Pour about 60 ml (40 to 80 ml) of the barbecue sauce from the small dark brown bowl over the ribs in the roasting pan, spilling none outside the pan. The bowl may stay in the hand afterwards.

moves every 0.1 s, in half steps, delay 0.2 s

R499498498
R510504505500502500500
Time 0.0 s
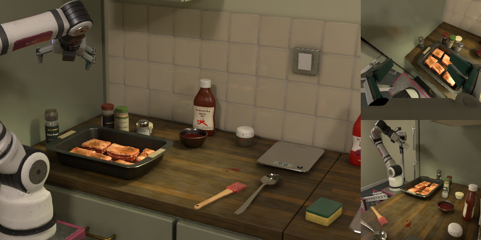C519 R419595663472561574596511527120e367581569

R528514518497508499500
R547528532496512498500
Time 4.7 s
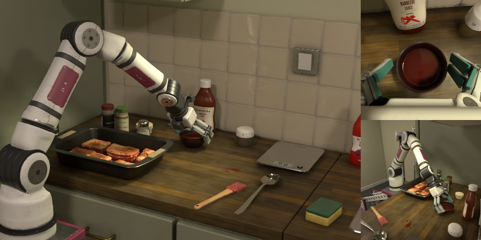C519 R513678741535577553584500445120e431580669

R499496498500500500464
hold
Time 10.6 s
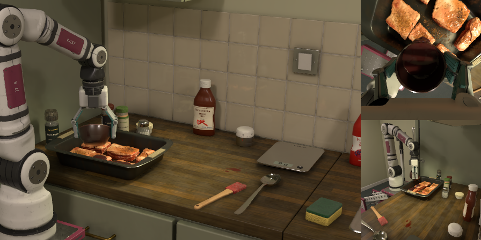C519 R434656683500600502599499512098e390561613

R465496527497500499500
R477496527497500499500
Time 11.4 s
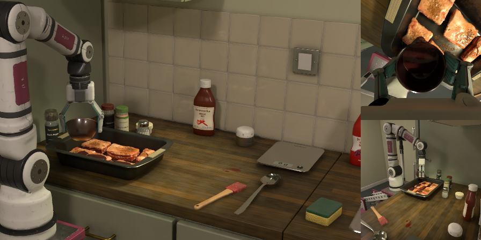C519 R424656696500600498599500513098e394561623

R540496570
R541496552497500499500
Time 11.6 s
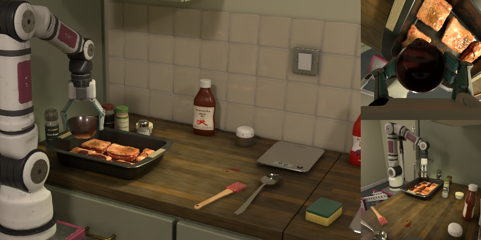C519 R425656702500600497599500513098e398561630

R534494531
R530494517499500498500
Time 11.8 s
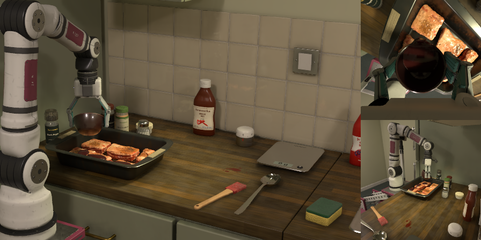C519 R430656710500600496599500513098e402562637

R529496508
R529496501497500499500
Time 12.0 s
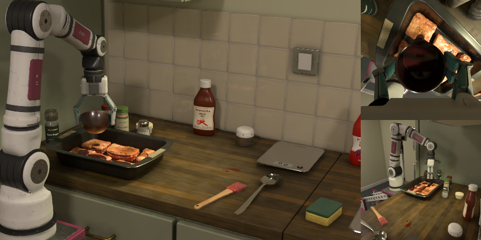C519 R434656713501600495599500513098e404563640

R530496495
R538494485497500499500
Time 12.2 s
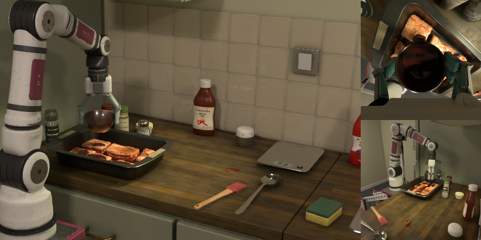C519 R437656713501600494599500513098e405563642

R549494473497500499500
R557496459497500499500
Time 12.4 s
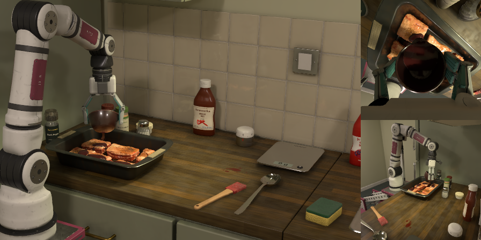C519 R440656713501600493599500513098e406563642

R559496451496500498500
R547494458496500498500
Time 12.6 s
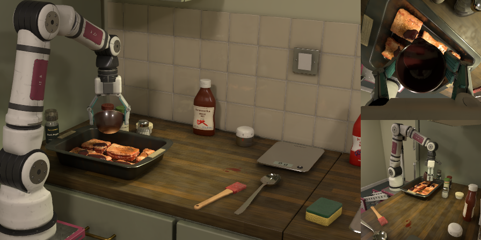C519 R446656710501600492599500513098e407563642

R531496471496500500500
R522496479496500500500
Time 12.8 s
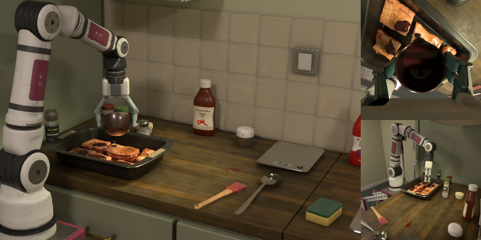C519 R453656705502600491599500513098e408563641

R516496485497500499500
R508494490
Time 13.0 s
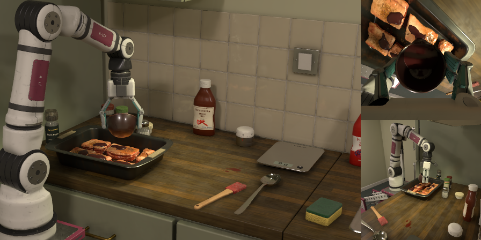C519 R456656702501599489599500513098e409563641

R501494494499500498500
hold
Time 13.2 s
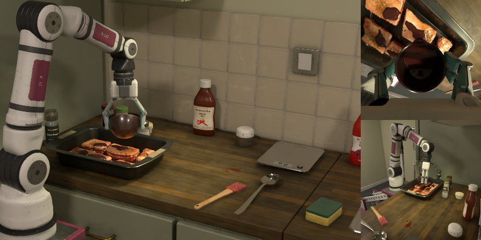C519 R458656701502599488599500513098e409563641

R499496498
hold
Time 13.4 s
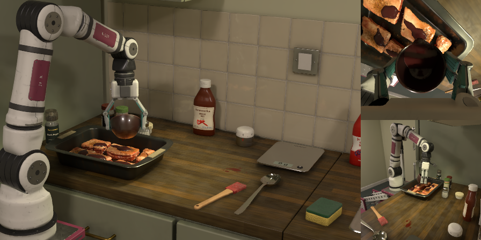C519 R458656700502599488599499513098e409563641

hold
R507496493498500501500
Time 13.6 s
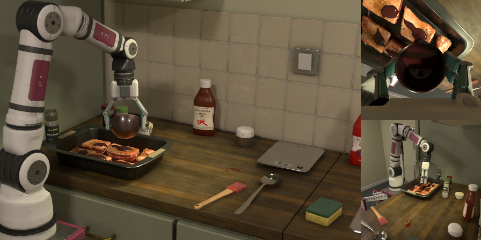C519 R458656700502599488599499513098e409563641

R518496484497500502500
R537496472497500502500
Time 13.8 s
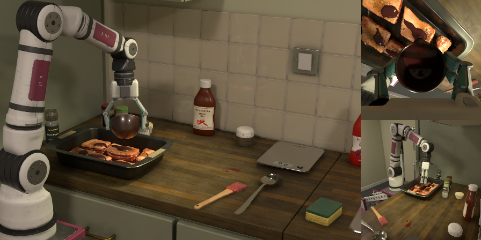C519 R458656700502599488599500513098e409563641

R550496463497500499500
R557496459497500499500
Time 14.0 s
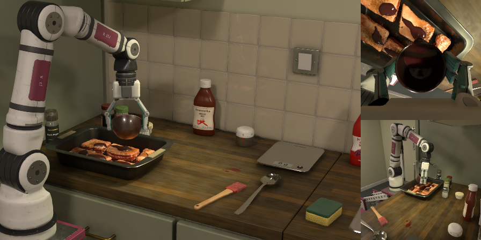C519 R460656698501599486599501513098e411564641

R555496463494500499500
R544496472
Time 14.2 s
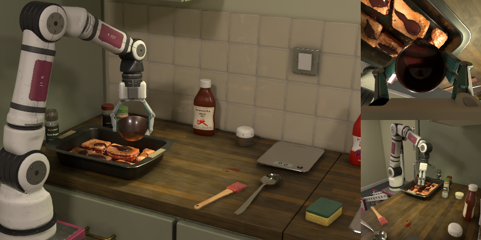C519 R467656694501599485599501513098e412564641

R527496483496500498500
R511494491496500498500
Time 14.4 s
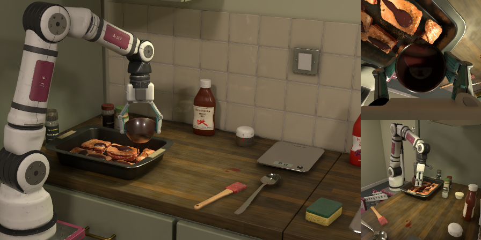C519 R473656691501599484599501513098e414565642

R503496498496500500500
R500496500497500499500
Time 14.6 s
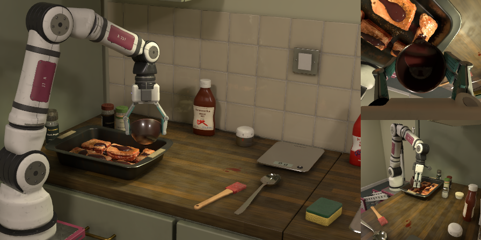C519 R475656689502598482599500513098e415565643

hold
R498494497507500500500
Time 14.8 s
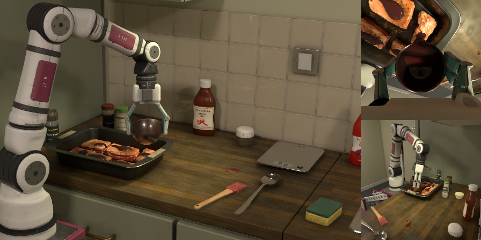C519 R476656689502598481599501513098e415565644

R498494494518500503500
R497494492527500504500
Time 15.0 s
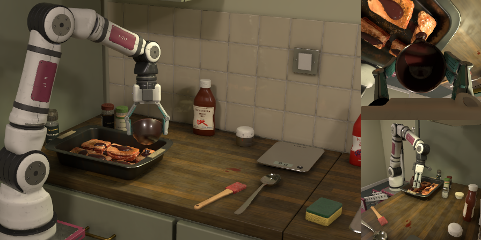C519 R475656689502598481599500513098e415565643

R497496492531500504500
R498496494531500504500
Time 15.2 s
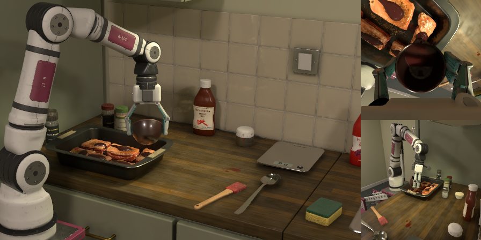C519 R475656689501599490599501513098e413564639

R500496493531500504500
R500498496534500505500
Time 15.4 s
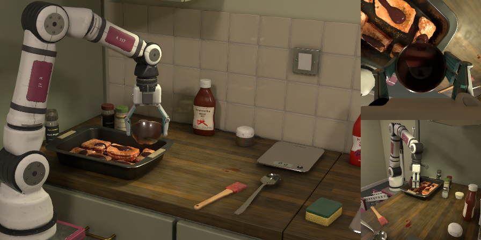C519 R475656688499600501599501513098e411563635

R500498496534500505500
R498498497531500504500
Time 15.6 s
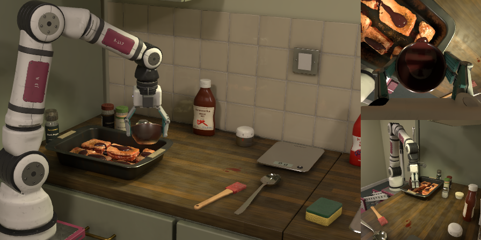C519 R476656688497599514599501513098e410562632

R498500497531500504500
R498500497534502505500
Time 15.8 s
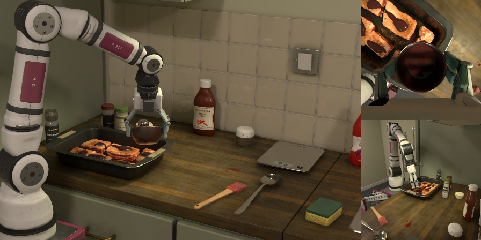C519 R476656687496596526599501513098e409562630

R498500497534502505500
R497502499531500504500
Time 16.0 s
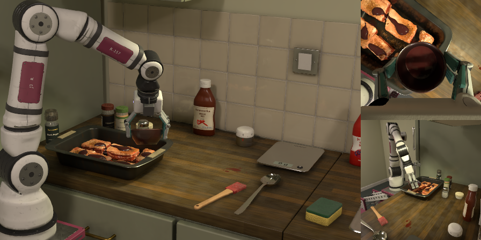C519 R476657687494593537599501513098e408562629

R498502501531500504500
R497500499527500504500
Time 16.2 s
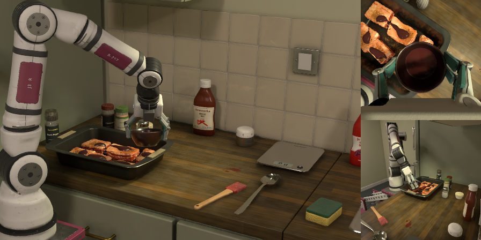C519 R476657687493587549599501513098e409562628

R499498498518500503500
R500498500510500501500
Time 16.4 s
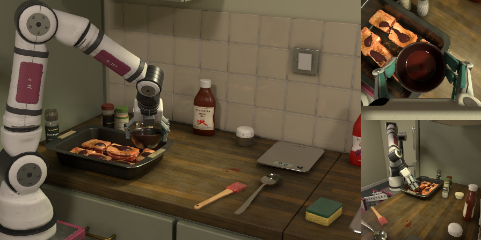C519 R475658687492580560599501513098e410562628

hold
hold
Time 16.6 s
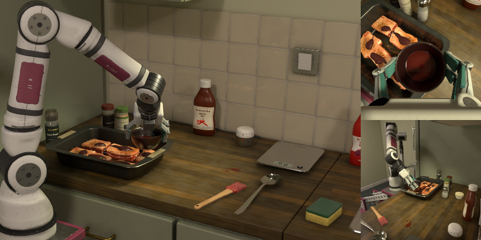C519 R476658688491577563599500513098e411562628

hold
hold
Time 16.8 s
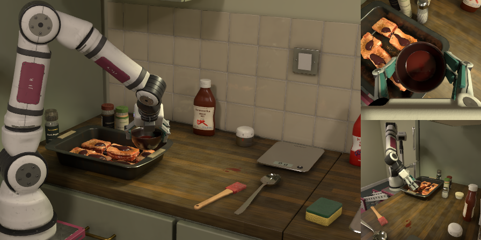C519 R476658688491577564599501513098e411562628

hold
hold
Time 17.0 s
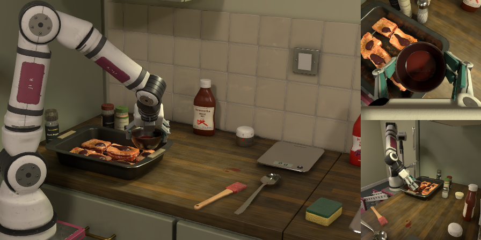C519 R476658688491577563599501513098e411562628

hold
hold
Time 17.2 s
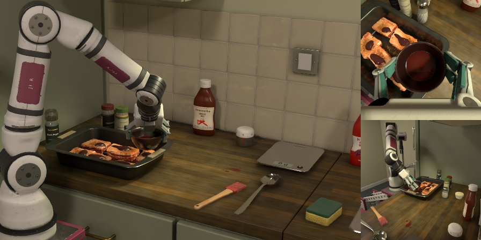C519 R476658688491577563599501513098e411562628

hold
hold
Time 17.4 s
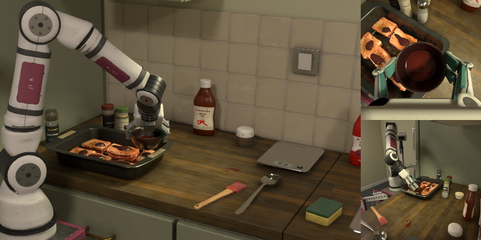C519 R476658688491577563599501513098e411562628

hold
hold
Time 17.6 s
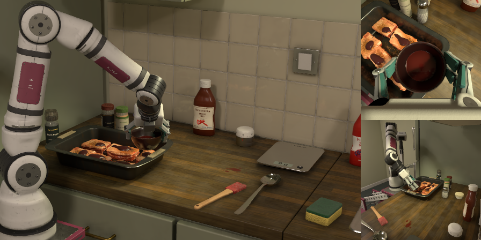C519 R476658688491577563599501513098e411562628

hold
hold
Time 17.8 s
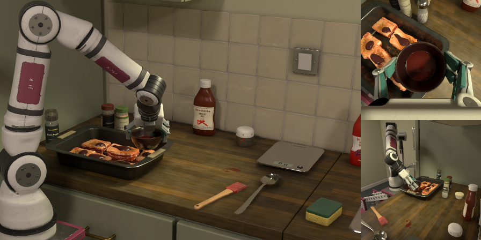C519 R476658688491577563599501513098e411562628

hold
hold
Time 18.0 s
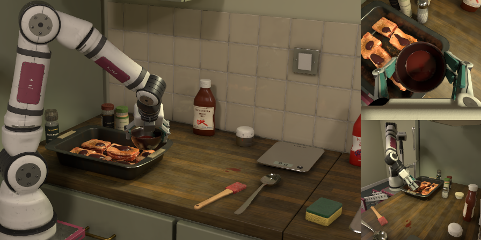C519 R476658688491577563599501513098e411562628

hold
hold
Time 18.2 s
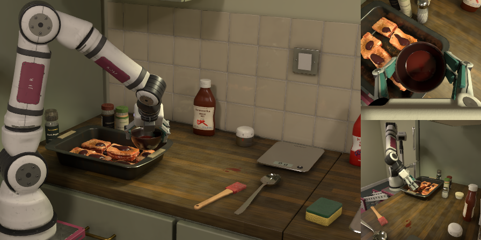C519 R476658688491577563599501513098e411562628

hold
hold
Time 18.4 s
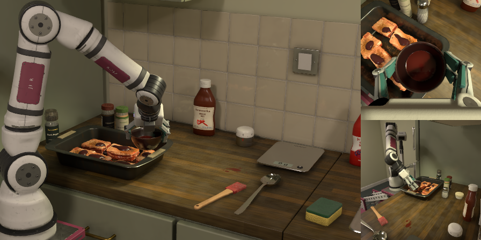C519 R476658688491577563599501513098e411562628

hold
hold
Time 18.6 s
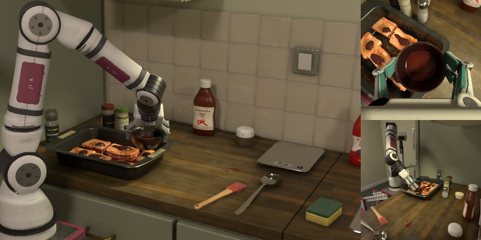C519 R476658688491577563599501513098e411562628

hold
hold
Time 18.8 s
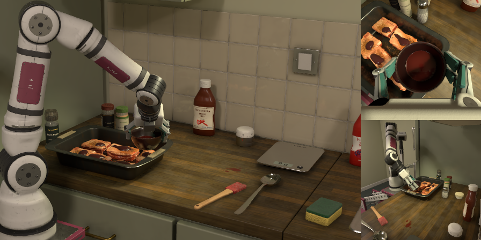C519 R476658688491577563599501513098e411562628

hold
hold
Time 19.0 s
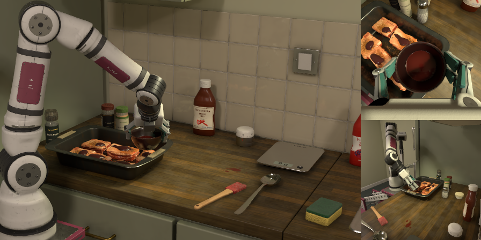C519 R476658688491577563599501513098e411562628

hold
hold
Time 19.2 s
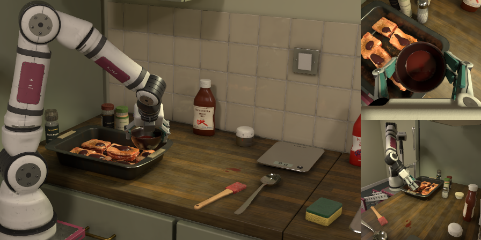C519 R476658688491577563599501513098e411562628

done
